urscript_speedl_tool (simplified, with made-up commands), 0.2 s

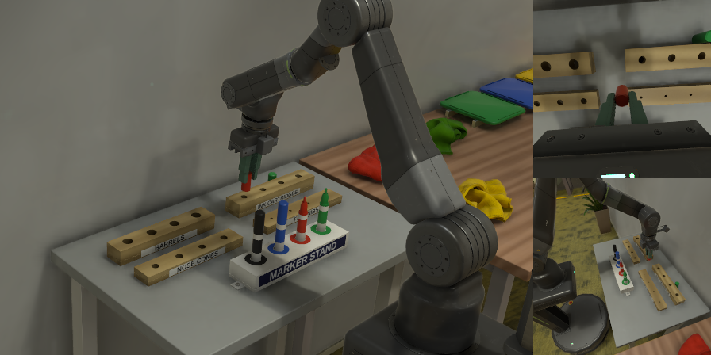R 25 831 1678, -7 100 6, 69 0 72, 20. Base. Camera 960, 4 44 90, 100 -8 0

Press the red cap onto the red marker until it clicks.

speedl(in_tool([-0.206, 0.001, -0.115, 0.00, 0.00, 0.00]), a=5)
rq_move(234)
set_base([0.000, 0.000, 0.00])
